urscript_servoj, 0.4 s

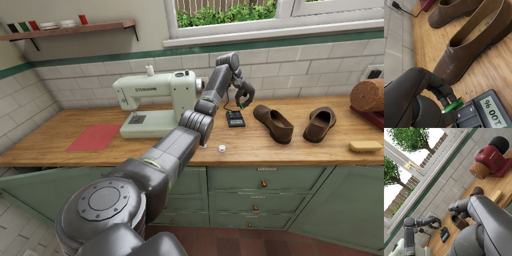R joints 52 42 -13 121 -90 55 -97, 453 -95 1165, -13 99 -5, 99 13 -5, 96, tips 15 -12 123, 21 106 124, 4 106 125, -13 107 122, -28 104 102. L joints 78 30 -1 43 32 -90 -54, 659 472 930, 0 20 -98, -85 52 10, 9, tips 14 -34 124, 24 -59 125, 6 -59 125, -10 -43 56, -22 -42 51. Torso joints 219. Camera 104 72 1318, 43 66 -61, 80 -60 -9
servoj([0.9092, 0.7407, -0.2289, 2.1087, -1.5745, 0.9624, -1.6999]) # right
rq_move(0) # right
set_thumb([0.015, -0.012, 0.123]) # right
set_index([0.021, 0.106, 0.124]) # right
set_middle([0.004, 0.106, 0.125]) # right
set_ring([-0.013, 0.107, 0.122]) # right
set_little([-0.028, 0.104, 0.102]) # right
servoj([1.3596, 0.5208, -0.0201, 0.7452, 0.5509, -1.5679, -0.9358]) # left
rq_move(230) # left
set_thumb([0.014, -0.034, 0.124]) # left
set_index([0.024, -0.059, 0.125]) # left
set_middle([0.006, -0.059, 0.125]) # left
set_ring([-0.010, -0.043, 0.056]) # left
set_little([-0.022, -0.042, 0.051]) # left
set_torso([0.219])

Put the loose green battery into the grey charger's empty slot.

servoj([0.9382, 0.7782, -0.2459, 2.1311, -1.5618, 0.9289, -1.6830]) # right
servoj([1.4099, 0.5350, -0.0288, 0.7941, 0.5603, -1.6314, -0.9105]) # left
rq_move(255) # left
set_thumb([0.014, -0.044, 0.121]) # left
set_index([0.023, -0.054, 0.124]) # left
set_middle([0.006, -0.054, 0.123]) # left
set_ring([-0.010, -0.042, 0.056]) # left
set_torso([0.197])
